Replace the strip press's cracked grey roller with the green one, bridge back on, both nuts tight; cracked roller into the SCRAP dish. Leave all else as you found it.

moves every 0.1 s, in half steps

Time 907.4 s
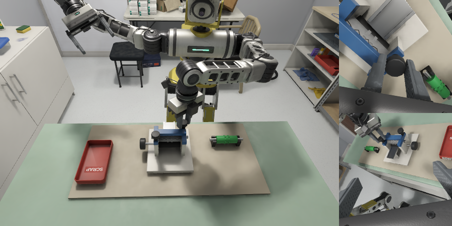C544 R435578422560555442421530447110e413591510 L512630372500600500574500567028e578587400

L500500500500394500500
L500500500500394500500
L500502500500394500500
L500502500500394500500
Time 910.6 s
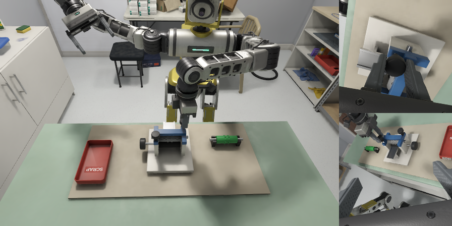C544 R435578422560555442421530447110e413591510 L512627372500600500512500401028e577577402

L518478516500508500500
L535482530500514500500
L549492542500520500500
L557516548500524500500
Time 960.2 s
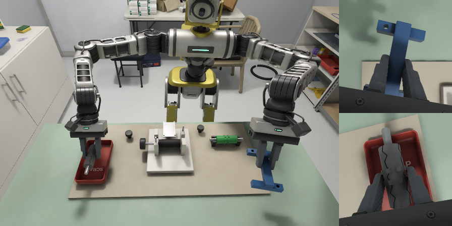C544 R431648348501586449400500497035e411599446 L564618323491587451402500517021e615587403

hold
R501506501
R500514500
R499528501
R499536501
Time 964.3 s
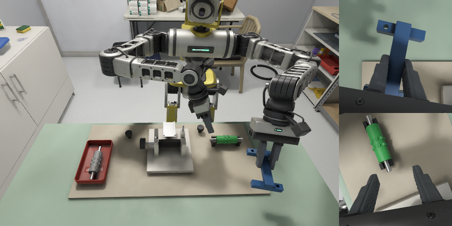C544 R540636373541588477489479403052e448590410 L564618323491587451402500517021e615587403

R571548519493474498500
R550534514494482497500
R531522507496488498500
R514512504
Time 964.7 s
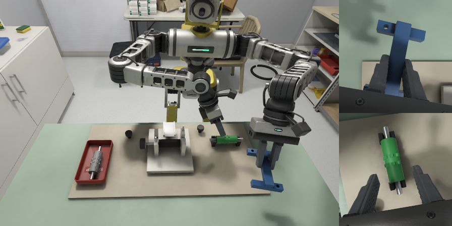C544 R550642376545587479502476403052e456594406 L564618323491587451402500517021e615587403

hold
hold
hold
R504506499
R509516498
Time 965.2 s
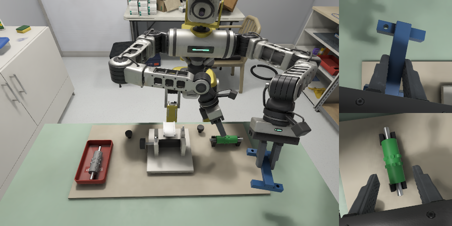C544 R550643376545587479502476403052e456595406 L564618323491587451402500517021e615587403

R514530495500498500500
R517542492
R520548493
R520544493
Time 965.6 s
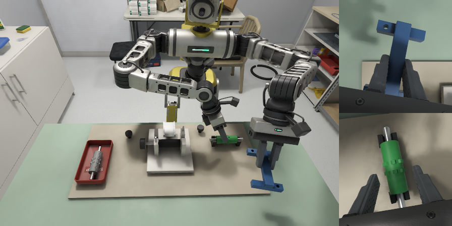C544 R554650375545587480503476403052e460599405 L564618323491587451402500517021e615587403

R516534494
R510524496
hold
R503502500
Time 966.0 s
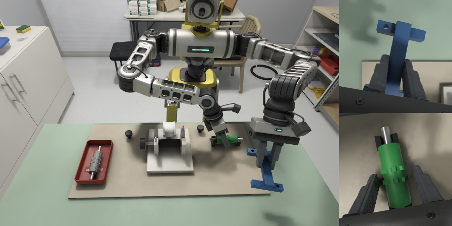C544 R557657373545587480502476403052e463602404 L564618323491587451402500517021e615587403

hold
hold
R500500500500500500460
R500500500500500500460
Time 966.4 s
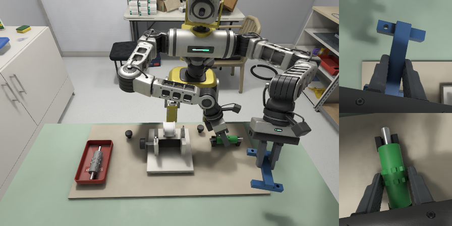C544 R557657373545587479502476403035e463602404 L564618323491587451402500517021e615587403

R500500500500500500462
hold
R500498500
R500492500
R499482499
R496466498
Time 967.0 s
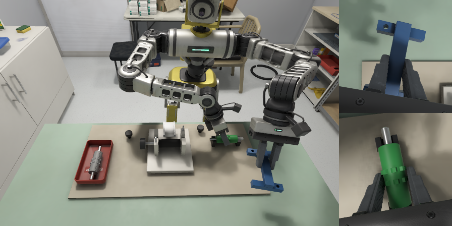C544 R557655373545587480502476403035e463602404 L564618323491587451402500517021e615587403

R490454498
R476438497503498500500
R459426494e468462510
R441422491503500500500e451460517
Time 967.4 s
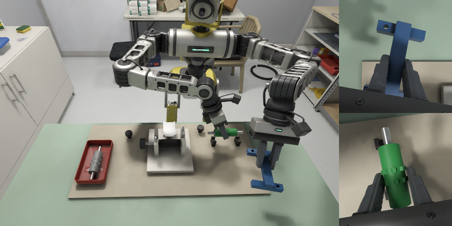C544 R552643373545587481503477403035e458595405 L564618323491587451402500517021e615587403

R428422489504502499500
R417428486506500500500
R410438484506500500500
R402456484507500502500
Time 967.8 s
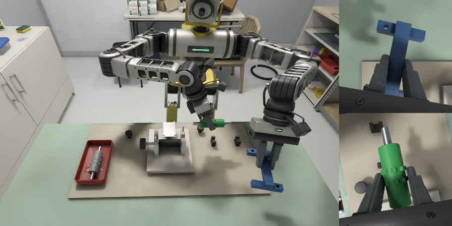C544 R535628370545588484503480402035e446590411 L564618323491587451402500517021e615587403

R395472482507500502500
R392490482507500499500
R393504483507500499500
R409516485506500500500
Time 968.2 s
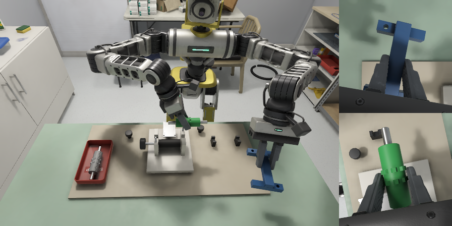C544 R512625367546588488503485401035e433592419 L564618323491587451402500517021e615587403

R428528489504500502500
R452538492
R471542494501502501500e485510513
R485534498
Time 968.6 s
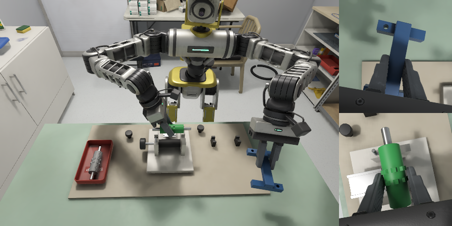C544 R501631365545589490503488401035e428596423 L564618323491587451402500517021e615587403

R494520500500500500500
R499508501
hold
R500500500
hold
R500500500
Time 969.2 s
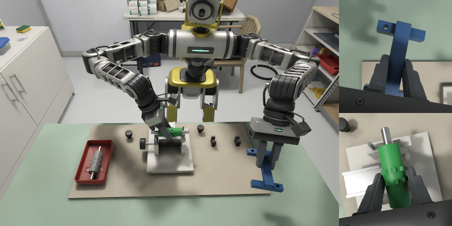C544 R500635365545589490502488401035e427597424 L564618323491587451402500517021e615587403

R500508500
R500518500
R499526499
R497528500
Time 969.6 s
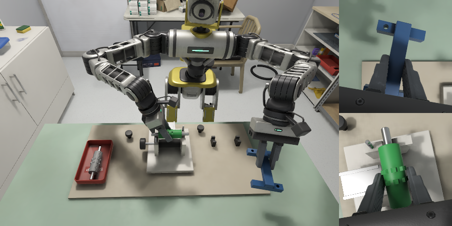C544 R500638365545589490502488401035e427598424 L564618323491587451402500517021e615587403

R499524501
R500518500
hold
R500502500
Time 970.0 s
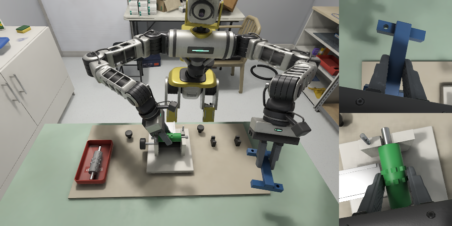C544 R500643365545589490502488401035e427600424 L564618323491587451402500517021e615587403

hold
hold
R500500500500500500515
hold
hold
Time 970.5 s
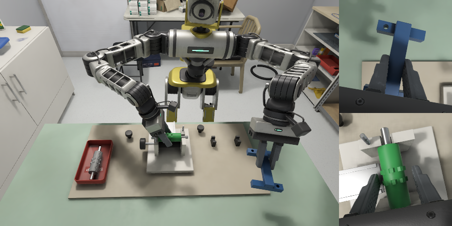C544 R500643365545589490502488401050e427600424 L564618323491587451402500517021e615587403

hold
R499496501
R494490503
R489476502 L496500504501504499500
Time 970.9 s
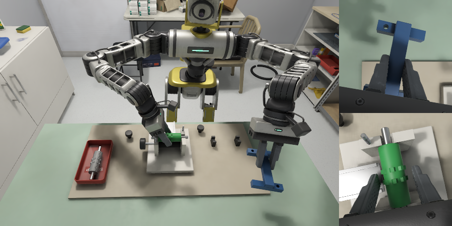C544 R499642365545589490502488401050e426600424 L564618323491587451402500517021e615587403

R481462503 L487500509501508499500e499494499
R473452506499496501500 L469502520503518497500e494492497
R464448508496488504500 L449506533507530496500
R460454512491476508500 L427508544510542493500
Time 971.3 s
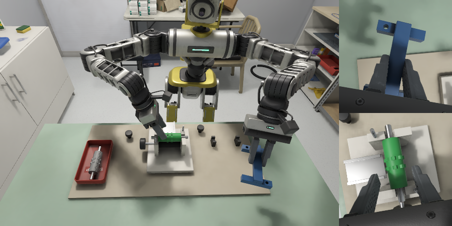C544 R494632366544589490506486401050e424596427 L558619327487588455405501530021e614586402

R454464515484460515500 L411508556510552493500
R449478519479442522500 L403508563510558496500
R449488521476428524500 L399508564507560499500
R448498523476420527500 L397506565506562500500
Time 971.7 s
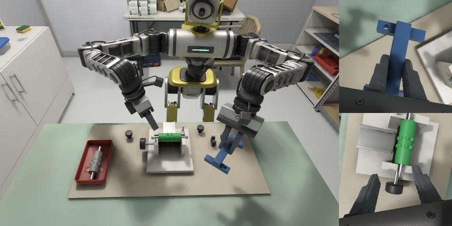C544 R483627370535594493546477414050e422594430 L538621340475592469425501566021e607588400

R445506523477414526500 L397504565504562504500
R445516523480412526500 L399502564503562506500
R445530523486412526500 L399502564500562508500
R445544523489412526500e485508519 L403502560498558510500
